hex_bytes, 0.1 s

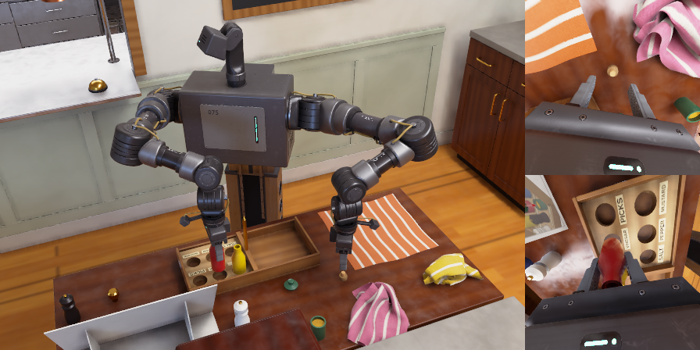R -188 1139 1228, -1 100 0, -32 -1 95, 43. L 199 1184 1225, 0 100 1, -19 1 -98, 58. Base. Camera 1272, -3 57 82, 100 4 0

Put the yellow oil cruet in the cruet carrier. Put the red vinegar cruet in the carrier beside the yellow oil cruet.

7FF800818800800800A4E80080482D800800800787800800800
